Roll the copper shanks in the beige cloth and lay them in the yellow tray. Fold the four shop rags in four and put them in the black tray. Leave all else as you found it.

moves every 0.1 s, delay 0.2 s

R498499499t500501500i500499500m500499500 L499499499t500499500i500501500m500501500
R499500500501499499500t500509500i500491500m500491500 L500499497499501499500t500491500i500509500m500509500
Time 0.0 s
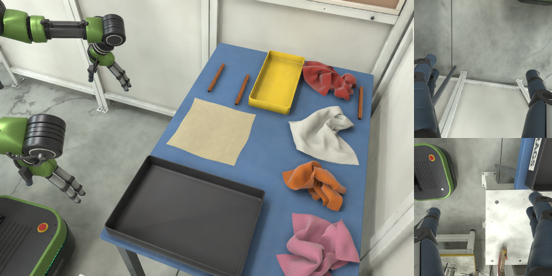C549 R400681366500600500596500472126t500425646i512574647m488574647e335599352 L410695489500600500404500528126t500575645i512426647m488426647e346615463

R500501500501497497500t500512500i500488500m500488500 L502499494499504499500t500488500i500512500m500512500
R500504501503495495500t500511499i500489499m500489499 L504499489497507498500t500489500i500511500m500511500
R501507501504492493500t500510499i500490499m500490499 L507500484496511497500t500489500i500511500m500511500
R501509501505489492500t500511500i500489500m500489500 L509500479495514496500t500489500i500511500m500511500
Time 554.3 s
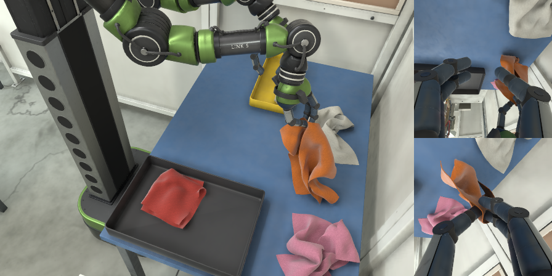C549 R566656403548588498575460552000t500494646i512502647m488504648e466603417 L548653452502594465596489474034t500526646i512475646m488475646e457624517

R497469503486483501500 L496500510493495501500
R496471503486482500500 L496500510492495500500
R495473503486482500500 L496501511492495500500
R494474503486482500500 L496501510492494501500
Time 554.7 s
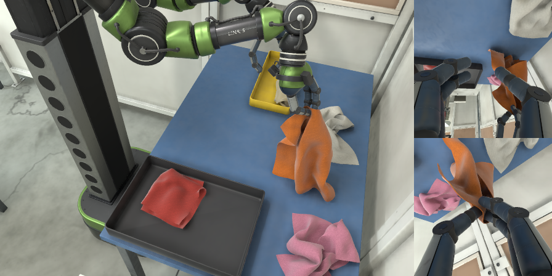C549 R566646404548588493564471571000t500494646i512502647m488504648e464604420 L547653455503591458597488481034t500526646i512475646m488475646e453624520

R494475504488481500500 L495501510492494501500
R493478504491480500500 L496500510492494501500
R492480504494479500500 L495501511493495501500
R491482504495479500500 L496500510493495501500
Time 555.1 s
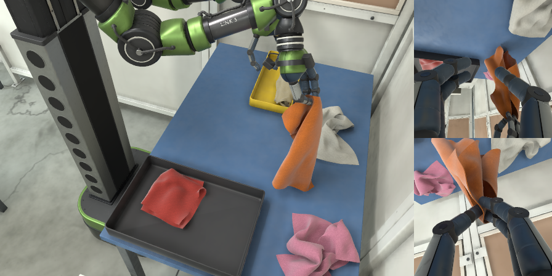C549 R564638405549587491547482587000t500494646i512502647m488504648e461607422 L546653459505586450599488489034t500526646i512475646m488475646e448624522

R490484505495478500500 L496501510493495501500
R490485506495478500500 L496501509492495501500
R490486506496478501500 L496501510492494500500
R490486506496478501500 L495501510492494500500
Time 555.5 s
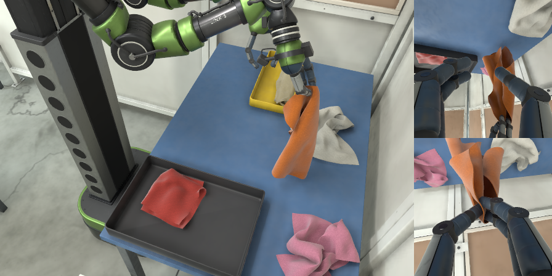C549 R562632407550586498524488596000t500494646i512502647m488504648e457610422 L545654462507582443599488495034t500526646i512475646m488475646e444624524

R490486506496478500500 L495501510492494501500
R490486506495478500500 L496500510492495501500
R490486506496478500500 L496500510492495501500
R490487506496478500500 L496500510492495501500
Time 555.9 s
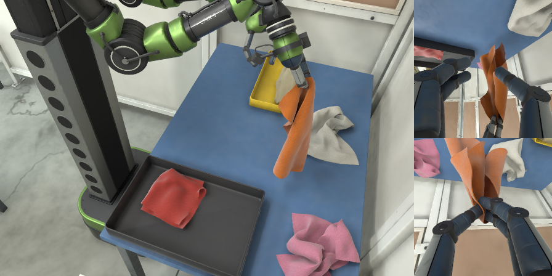C549 R559628409549587506500493600000t500494646i512502647m488504648e453612421 L544654465510577436599489503034t500526646i512475646m488475646e439624525

R490486507496478500500 L495501510492495501500
R490486507496478500500 L496501510492494501500
R490486506496478500500 L496501510493494501500
R490486506496478500500 L496501510493494501500
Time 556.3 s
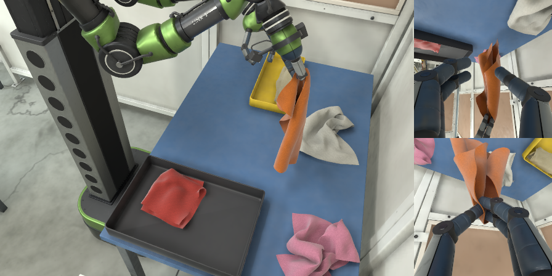C549 R556624411546588514475498597000t500494646i512502647m488504648e449614421 L543654468513571430599491509034t500526646i512475646m488475646e435623526

R490486506495478500500 L496501510492495500500
R490487507495478500500 L496501510492495500500
R491486507496478500500 L495502510492495501500
R490486507496478500500 L495501510492495501500
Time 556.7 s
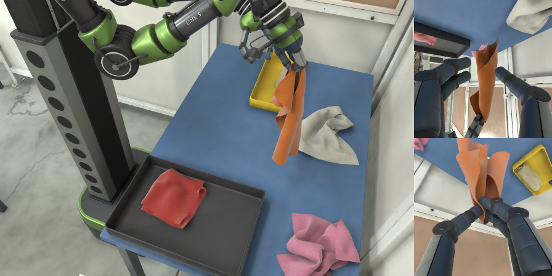C549 R553620414541589520452502588000t500494646i512502647m488504648e447615419 L542655471517564425598493517034t500526646i512475646m488475646e431623526

R490486506496478500500 L495501510492494501500
R490486506496478500500 L496501510493494501500
R491486506496478500500 L496501510493494501500
R491487506496479500500 L496501509493495501500
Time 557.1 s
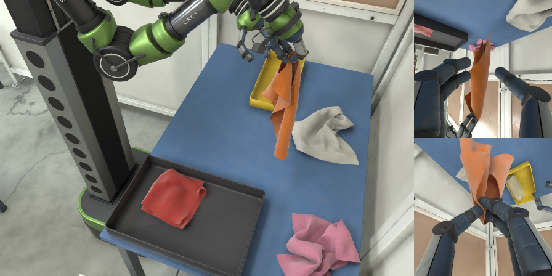C549 R550615416535590525432506573000t500494646i512502647m488504648e447615418 L541655474521558421597496523034t500526646i512475646m488475646e427622525

R492488506496482500500 L496501508493496500500
R493491505497485500500 L497500506495497500500
R495494503 L498500504497498500500
hold
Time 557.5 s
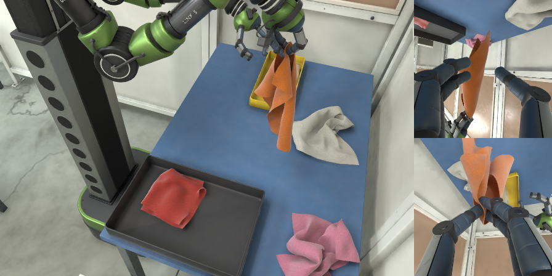C549 R548612418529591528417509556000t500494646i512502647m488504648e448615417 L541655477525552418596499528034t500526646i512475646m488475646e424621525

hold
R499499500500499500500
hold
hold
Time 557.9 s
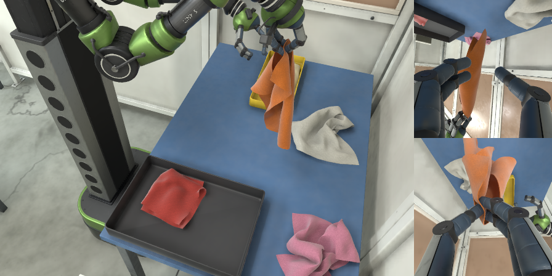C549 R547611419527592529414509551000t500494646i512502647m488504648e449614417 L540655478526550417595500530034t500526646i512475646m488475646e423621524

hold
hold
hold
hold
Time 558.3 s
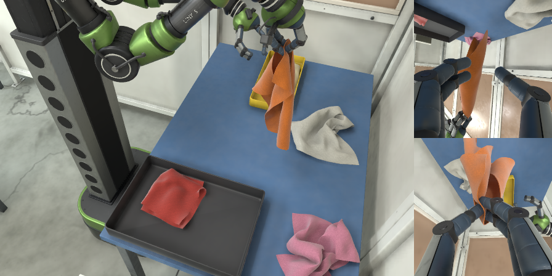C549 R547611419527592529414509550000t500494646i512502647m488504648e449614417 L540656478526550417595500530034t500526646i512475646m488475646e423621524

hold
hold
hold
hold
